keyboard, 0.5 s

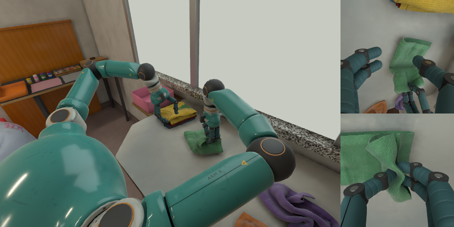R 128 511 545, -1 100 1, 27 2 -96, 1, tips 0 -10 144, 12 8 145, -12 9 145. L -35 464 669, 36 93 -4, 81 -28 52, 47, tips 0 33 145, 12 -32 147, -12 -31 146. Base. Camera 598, -4 56 83, 100 8 0

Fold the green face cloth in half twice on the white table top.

R> d8 f6 s31 i1 j1 x1
